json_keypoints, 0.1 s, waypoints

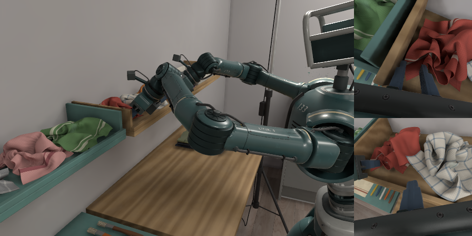R 597 35 1213, 69 39 -61, 49 -87 0, 0. L 642 206 1180, 66 13 -74, 19 -98 0, 28. Base. Camera 138 973 1509, 37 -87 -33, -92 -39 1
{"right": {"points": [514.3, -11.5, 1286.9, 591.7, 44.0, 1213.2, 601.5, 26.6, 1213.1]}, "left": {"points": [563.6, 189.9, 1268.7, 647.1, 182.0, 1179.6, 637.9, 229.3, 1179.8]}, "base": [0.0, 0.0, 0.000]}

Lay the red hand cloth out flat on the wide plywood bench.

{"right": {"points": [514.5, -11.1, 1286.6, 592.0, 44.5, 1213.1, 601.8, 27.1, 1212.9]}, "left": {"points": [562.6, 190.3, 1264.9, 647.1, 181.9, 1176.8, 637.9, 229.3, 1176.6]}, "base": [0.0, -0.1, 0.000]}
